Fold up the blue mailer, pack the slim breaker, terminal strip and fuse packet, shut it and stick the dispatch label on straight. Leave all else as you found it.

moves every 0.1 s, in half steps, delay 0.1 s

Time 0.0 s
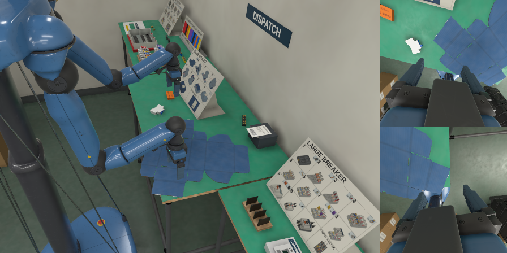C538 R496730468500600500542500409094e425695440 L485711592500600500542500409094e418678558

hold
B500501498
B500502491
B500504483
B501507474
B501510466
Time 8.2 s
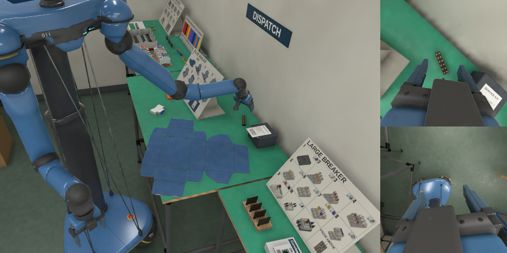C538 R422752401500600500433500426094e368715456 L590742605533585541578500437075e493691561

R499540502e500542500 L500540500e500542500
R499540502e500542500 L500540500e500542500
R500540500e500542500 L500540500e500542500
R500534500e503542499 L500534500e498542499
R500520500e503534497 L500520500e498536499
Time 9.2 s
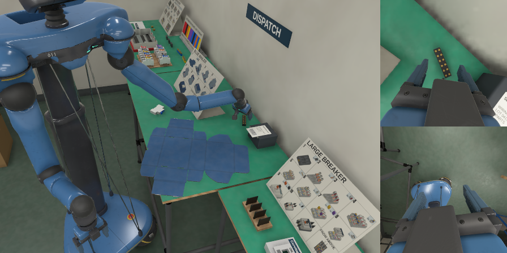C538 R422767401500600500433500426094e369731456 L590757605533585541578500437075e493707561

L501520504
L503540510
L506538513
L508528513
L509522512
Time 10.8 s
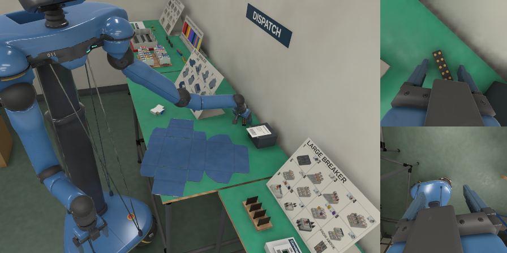C538 R422767401500600500433500426094e369731456 L593767609533585541578500437074e498702563

L500502500500500500460
L499502502500500500468
hold
hold
hold
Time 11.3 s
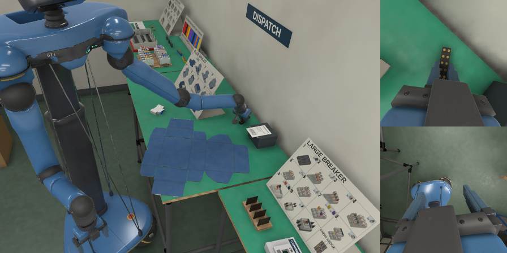C538 R422767401500600500433500426094e369731456 L593767609534585541578500437021e497702563

L499500502
L495482496499500502504
R500498500 L493460491
L491448484
L488452481
L490468486
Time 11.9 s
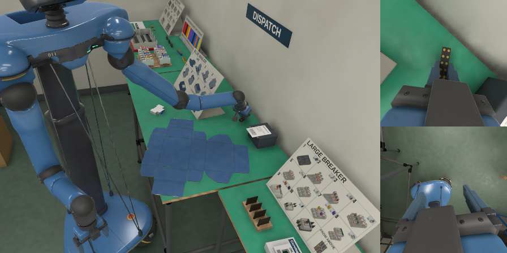C538 R422767402500600500433500426094e369731456 L592761608533585541578500437021e495706561

L496484492
L501494498
hold
hold
hold
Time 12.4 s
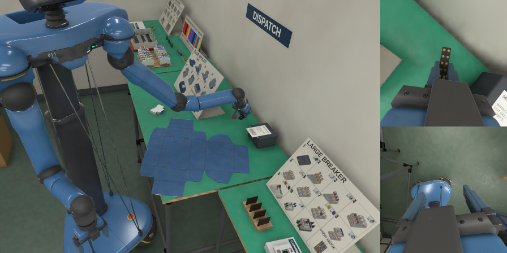C538 R422767401500600500433500426094e369731456 L590756605533585541578500437021e493707560

hold
hold
R500496500 L500496500
R500484500e500486500 L500484500e498488499
R500470500e500468500 L500468500e498472499
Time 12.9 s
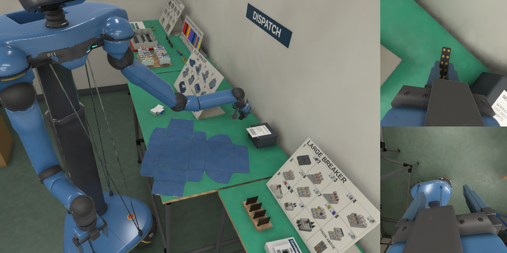C538 R422767401500600500433500426094e369731456 L590755605533585541578500437021e493707560

R500458500e500460500 L498456499e498462499
R497450501e503460499 L498450499e498462499
R497454501e501462498 L498456499e498462499
R500462500e500462500 L500460500e498462499
R500466500e500460500 L500464500e498462499
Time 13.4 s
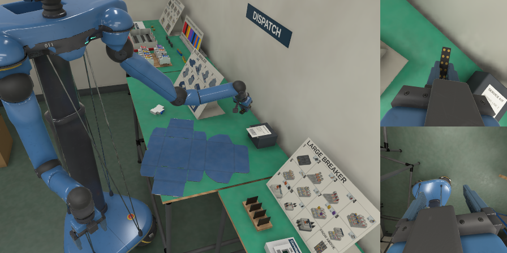C538 R422755401500600500433500426094e369722456 L590744605533585541578500437021e493698560

R500464500e500460500 L500462500e498462499
R500460500e500460500 L499460502e498462499
R500460500e500460500 L499460502e500462500
R498466499e499460502 L500466500e498462499
R498480499e497466503 L500478500e498466499
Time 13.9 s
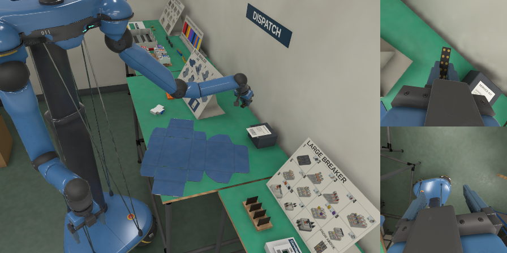C538 R422744401500600500433500426094e369711456 L590733605533585541578500437021e493687560

hold
hold
hold
hold
hold
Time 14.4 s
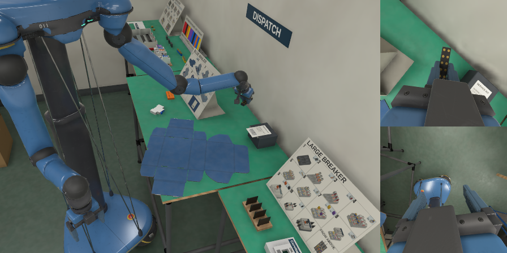C538 R422742401500600500433500426094e369706456 L590731605533585541578500437021e493682560

L456496487
L410498473
L390500468
L392498469
L394498469
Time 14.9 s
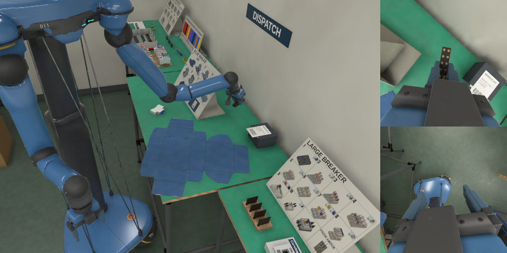C538 R422742401500600500433500426094e369706456 L575731600533585541578500437021e479694556

L394500469
L396502470
L395504474
L392510488
L393518503500500500500
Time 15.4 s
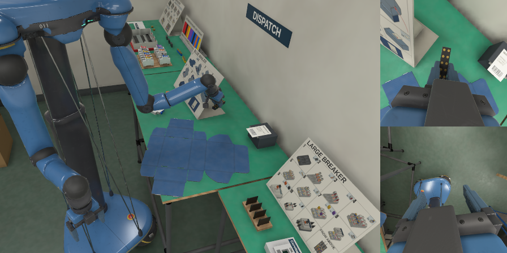C538 R422742401500600500433500426094e369706456 L546731592533585541578500437021e452705549

L401528523
L409536542
L419544556
L429548564
L432548567
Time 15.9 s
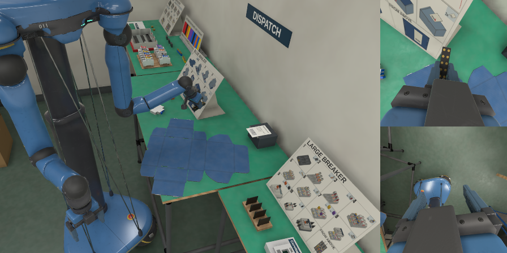C538 R422742401500600500433500426094e369706456 L522738598534585541577500437021e429707543

L432546567
L431546569
L431546569
L432548567
L436544562
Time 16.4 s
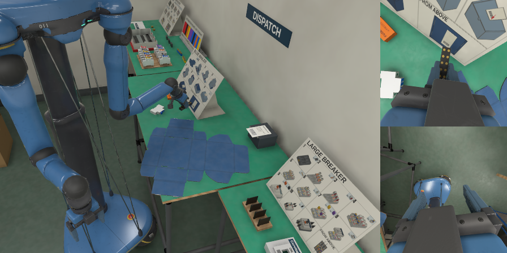C538 R422742401500600500433500426094e369706456 L501752618534585541577499437021e425707537

L461526539
L487508512
hold
hold
hold
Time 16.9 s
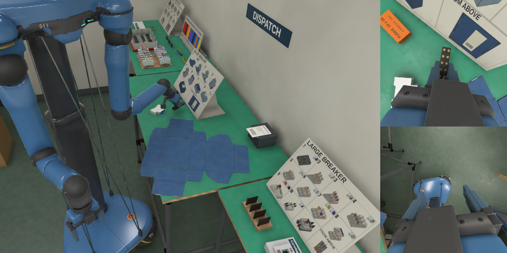C538 R422742401500600500433500426094e369706456 L492759627533585541578500437021e427707537

L502520501
L502540501
L500540500
L500528500
L500514500
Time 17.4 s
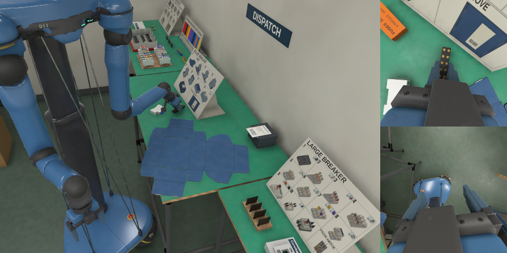C538 R422742401500600500433500426094e369706456 L492765627533585541578500437021e428707537

hold
L498502499
hold
L498502499500500500519
hold
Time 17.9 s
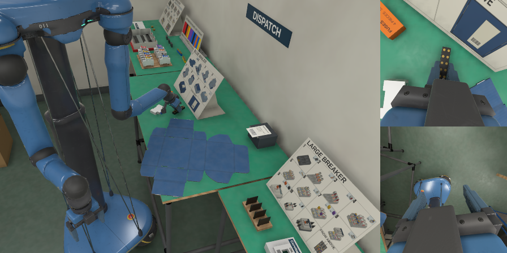C538 R422742401500600500433500426094e369706456 L492767627534585541578500437021e428707537

hold
hold
hold
hold
R502498505500498500500 L499496497
R509498522498482499500 L492474487
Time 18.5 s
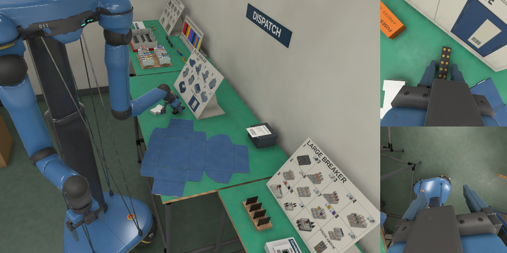C538 R422742401500600500433500426094e369706456 L492767627533585541578500437040e428707537

R513500536496468499500 L491466484
R508500526496476499500 L494482492
R502498511
hold
hold
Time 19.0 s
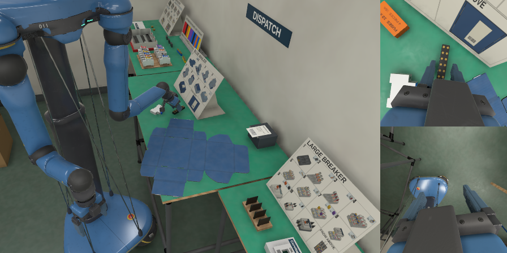C538 R424742407501600498446498416094e367707459 L490763624534585541578500437040e426706534

R501498515498484499460 L537496468497512501540
R501496532496468499460 L573490437497524503500
R503496541496464501460 L583490427497528503500
R502496543494464500500 L583490425495528502500
R503494541494464498460 L580488422495528502500
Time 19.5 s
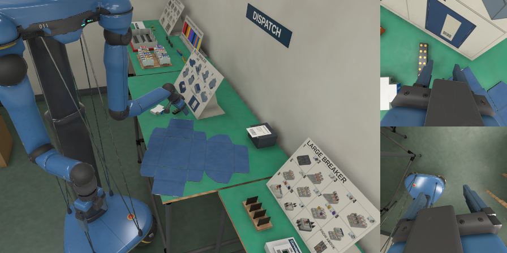C538 R424741412502600496460497408094e364707462 L501761616536586536570500428051e425706537

R505494540496464499460 L574488416494528504500
R503496539496462499460 L567488411494528504500
R503496539496462499460 L564488408495528502500
R503494541496464501460 L557488403495528502500
R503494541496464501460 L551486401497528503500
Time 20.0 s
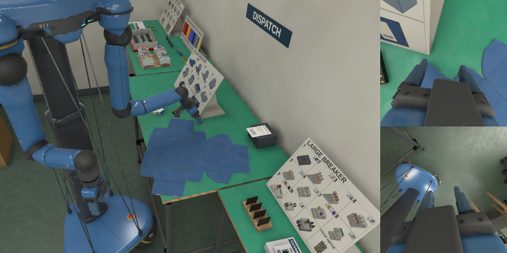C538 R426740424505600492498492400045e357707467 L523758591541589521547499412080e428707542

R503496541496464499470 L545486397497528503500
R504496542494464498500 L539488395496526505500
R503496541494464498500 L531488394496526505500
R503494539496464499500 L523486392496526505500
R503494539496464499500 L517486390499526504500
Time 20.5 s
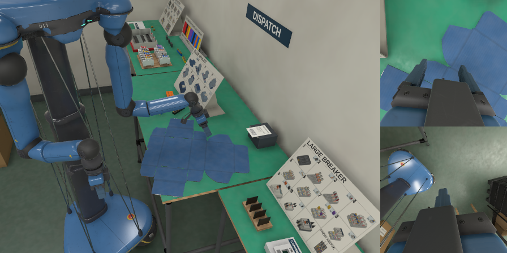C538 R426739435509599489529487405000e350706468 L534755565541591510526499403080e432707544

R503494539496466499500 L513486390499526504500
R502498524498480499500 L505486389498526506500
R502500507500494500500 L498486389498526506500
R500500500 L492486389498526506500
L485486391498524506500
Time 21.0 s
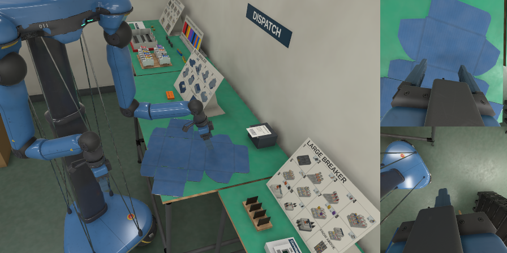C538 R427737443513598488553483417000e346706468 L537752535538593499502499400080e437707544

L479484391499524504500
L472484393501524504500
L464484396501524504500
L459484399501524504500
L454486401501526504500
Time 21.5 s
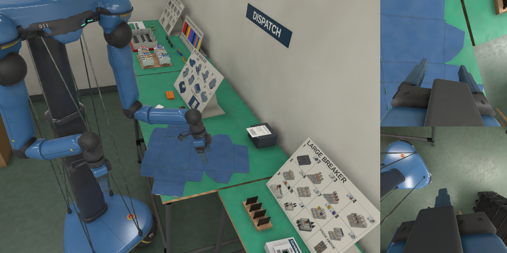C538 R427738443512599488553483417000e346706468 L532748505533594492479499402080e441707541

L449486404501524504500
L443484408501524504500
L438484411502524505500
L432484415502524505500
L428484420502522505500
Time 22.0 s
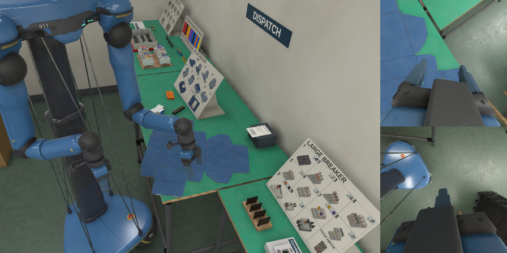C538 R427738443512599488553483417000e346706468 L516743476526596487455499411080e443706535

L425484425503522503500
L422484426501522503500
L419482427501522504500
L424484433503522503500
L454490461501514503500
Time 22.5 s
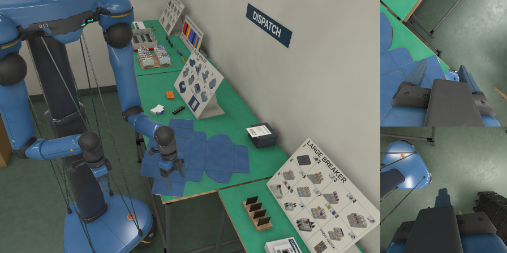C538 R427738443512599488553483417000e346706468 L495738455520597484437500422080e443705529

L486496487499504502500
hold
L501500503
hold
hold
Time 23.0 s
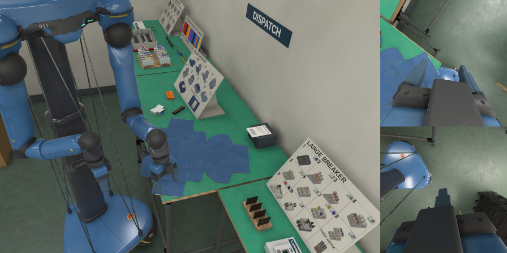C538 R427738443512599488553483417000e346706468 L490737449518597484433500426080e443705526

B499501504
B496503517
B492505534
B488508549
B485510559
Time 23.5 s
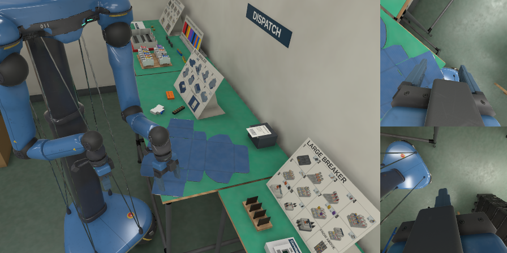C538 R429738446513599489556484419000e348706468 L492737454519597485436500423080e442705531

B483511563
R499498504 B484510560
B487508553
B490506540
B494503524
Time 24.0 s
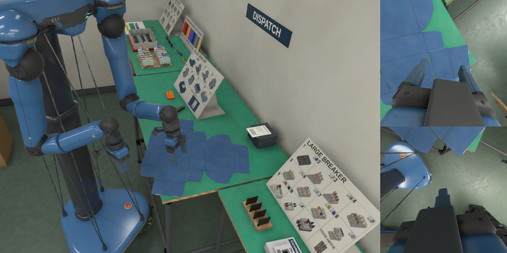C538 R442737471515599492574483435000e357706471 L500737494522597489456500410080e434705554

B498501511
B499503514
B496508529
B492512546
B489514557
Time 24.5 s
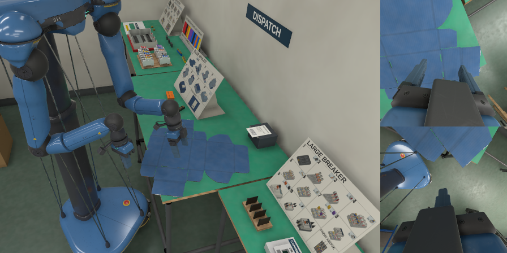C538 R445738478516599494579484441000e361706473 L502737506523597492464501407080e431705562

B488515562
B489515562
B490513555
B492510544
B495506529
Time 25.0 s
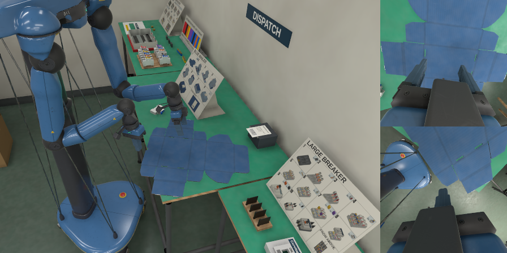C538 R452737506517599497590483461000e372706480 L501737546524597496486500401080e419705582

hold
hold
hold
hold
hold
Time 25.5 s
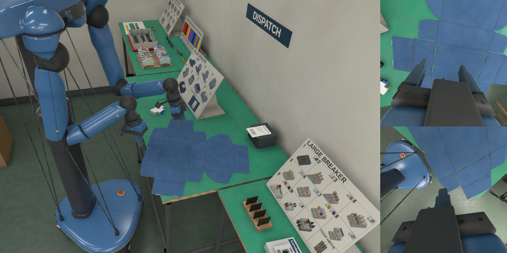C538 R453738511517599498592483465000e374706482 L499737553524597498491500400080e416705586

hold
R492536529500488506500 L509542493500500513500
R486576552499478515500 L521586482502500524500
R487588557498474516500 L527602478503498527500
R487586557500474517500 L524598479502498526500
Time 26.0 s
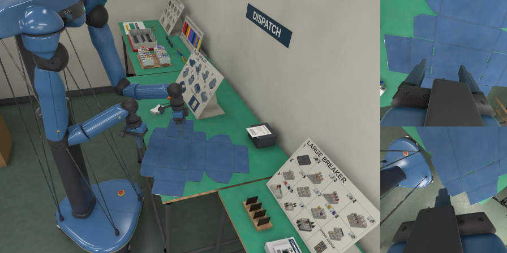C538 R452743515514599499595487471000e375706482 L501744552518598498491500400080e421703584

R486582552501478515500 L515580486502500520500
R487572542500482511500 L508562494500500511500
R491556526500488506500 L501550498
R497542509501496503500 L498540499
R501522503 L498524499
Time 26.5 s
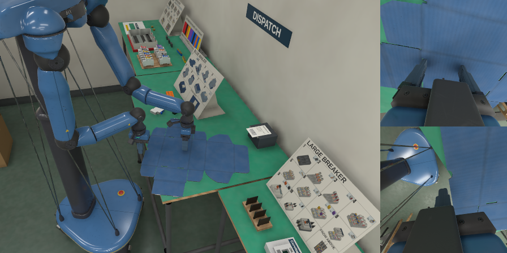C538 R448765528500600499600500491000e382707484 L506767548499600500492500400080e433698580

hold
hold
hold
hold
R503500499
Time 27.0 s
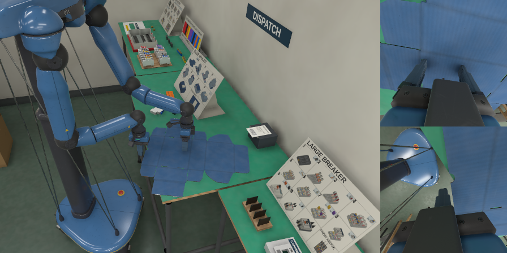C538 R448769529500600500600500492000e382707484 L506768548500600500492500400080e433698579

R505502498
R508502496
hold
hold
hold
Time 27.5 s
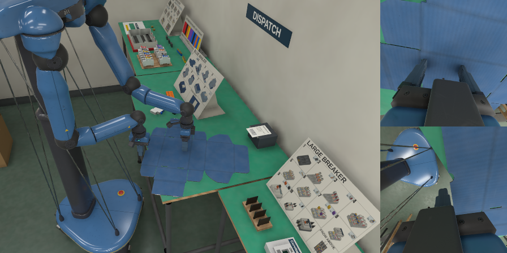C538 R448770528500600500600500492000e382707484 L506768548500600500492500400080e433698579

R515498499
R525498496
R520500497
R511500500
R513490498
